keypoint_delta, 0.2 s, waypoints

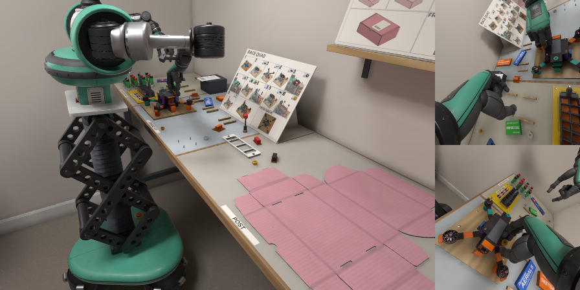R -199 398 1292, 1 100 0, -58 1 81, 22, tips 15 28 124, 24 66 126, 6 65 125, -10 40 66, -22 40 59. L -273 309 1552, 0 100 0, -92 0 39, 21, tips 15 -22 125, 15 -72 125, 6 -43 74, -10 -40 66, -22 -39 60. Base. Camera 494, 0 47 88, 100 1 0

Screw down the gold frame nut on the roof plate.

R499500500514501510485501492t499500500i500500500m500500500r500500500l500500500 L500500500497500502505500498t500500500i500500500m500500500r500500500l500500500 B500500500
